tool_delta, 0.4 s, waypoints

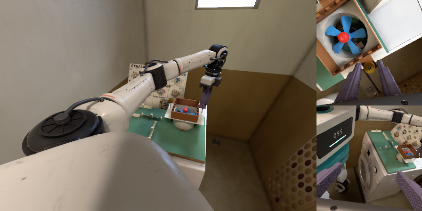R 289 95 -72, -58 58 56, 65 -8 76, 128. L 246 379 539, -1 100 -1, 65 1 76, 36. Base. Head 63 36. Camera 537, 0 58 81, 100 0 0

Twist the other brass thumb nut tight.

R500500500 L500500500500499394500 B500500500
